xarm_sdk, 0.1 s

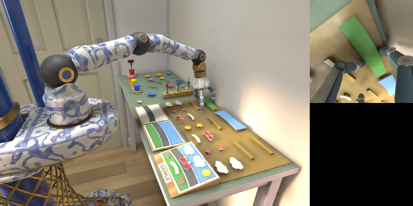R 697 148 9, 11 -17 -98, 47 -86 20, 96, tips 0 2 141, 47 27 146, -97 56 127. Base. Camera 191 -660 470, 25 86 -44, 96 -29 -3
arm.set_servo_cartesian([697.0, 148.2, 9.1, 168.6, -0.8, 29.1])
arm.set_gripper_position(574)
arm.move_thumb(0.0, 1.9, 141.0)
arm.move_index(46.6, 27.5, 146.4)
arm.move_middle(-97.2, 55.9, 127.1)
base.move(0.0, 0.0, 0.0)

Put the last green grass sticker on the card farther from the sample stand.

arm.set_servo_cartesian([697.1, 148.4, 9.0, 168.6, -0.9, 29.1])
arm.set_gripper_position(559)
arm.move_thumb(0.0, 2.5, 140.3)
arm.move_index(41.6, 24.5, 146.4)
arm.move_middle(-96.9, 56.2, 127.3)
base.move(-0.1, -0.1, 0.0)
